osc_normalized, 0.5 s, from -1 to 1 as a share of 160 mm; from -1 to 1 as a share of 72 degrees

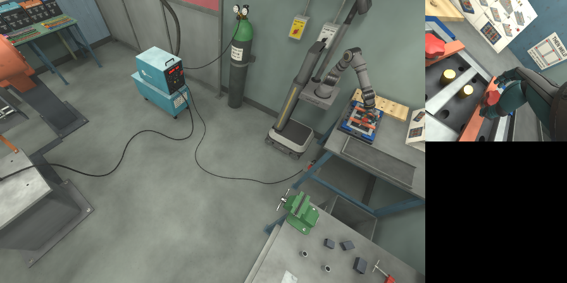R 431 -203 275, 1 1 -100, 100 -2 1, 60, tips 13 3 104, 18 76 106, 4 75 105. Base. Camera 87 -1642 1325, -36 43 -83, 78 62 -2

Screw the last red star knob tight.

[0.206, -0.160, -0.003, 0.003, 0.003, 0.052, -0.49, 0.000, 0.000, 0.000, 0.000, 0.000, 0.000, 0.000, 0.000, 0.000, 0.001, 0.002, 0.001]
